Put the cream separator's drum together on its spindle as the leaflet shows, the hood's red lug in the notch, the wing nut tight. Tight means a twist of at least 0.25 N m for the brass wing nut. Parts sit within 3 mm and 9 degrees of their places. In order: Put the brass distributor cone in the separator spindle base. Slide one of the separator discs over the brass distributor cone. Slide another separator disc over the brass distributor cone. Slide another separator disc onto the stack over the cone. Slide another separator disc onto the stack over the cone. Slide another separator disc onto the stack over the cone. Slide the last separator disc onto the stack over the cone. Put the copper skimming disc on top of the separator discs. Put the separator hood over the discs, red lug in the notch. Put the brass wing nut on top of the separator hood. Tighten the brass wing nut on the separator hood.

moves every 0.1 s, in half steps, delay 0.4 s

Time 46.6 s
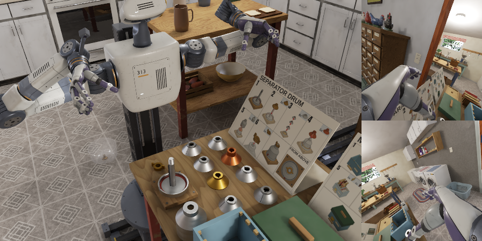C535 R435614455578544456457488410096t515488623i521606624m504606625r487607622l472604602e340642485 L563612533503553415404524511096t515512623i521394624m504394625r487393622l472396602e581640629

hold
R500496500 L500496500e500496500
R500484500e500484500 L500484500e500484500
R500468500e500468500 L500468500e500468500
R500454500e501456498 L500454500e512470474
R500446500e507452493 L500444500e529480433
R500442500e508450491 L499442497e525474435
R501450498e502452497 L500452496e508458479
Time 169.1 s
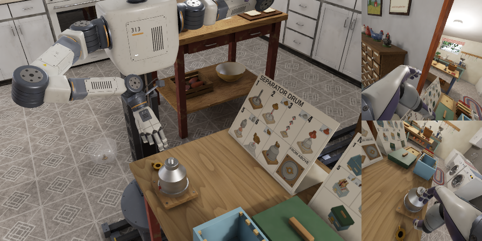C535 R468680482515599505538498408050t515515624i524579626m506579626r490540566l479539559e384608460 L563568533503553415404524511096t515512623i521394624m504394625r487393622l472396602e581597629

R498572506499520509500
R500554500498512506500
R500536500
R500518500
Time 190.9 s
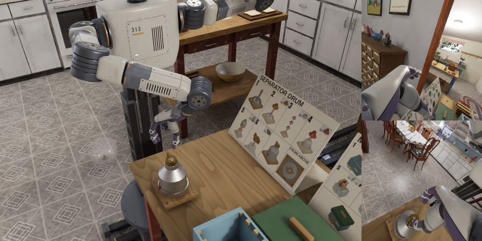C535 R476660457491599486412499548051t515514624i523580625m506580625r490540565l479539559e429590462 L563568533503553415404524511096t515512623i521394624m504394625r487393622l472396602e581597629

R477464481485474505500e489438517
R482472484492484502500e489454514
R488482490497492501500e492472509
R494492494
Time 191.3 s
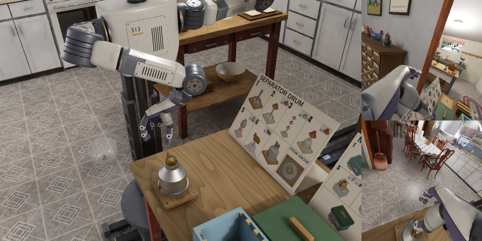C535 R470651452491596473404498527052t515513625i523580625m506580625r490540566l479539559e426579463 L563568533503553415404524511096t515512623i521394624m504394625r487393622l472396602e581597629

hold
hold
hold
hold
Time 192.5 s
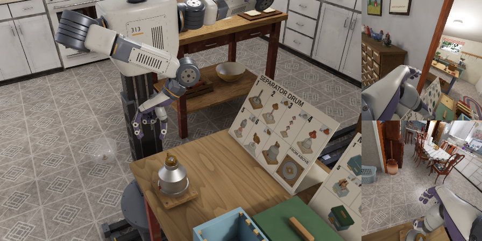C535 R467646449493594467401498516052t515513625i523580625m506580625r490540566l479539559e424569466 L563568533503553415404524511096t515512623i521394624m504394625r487393622l472396602e581597629

done
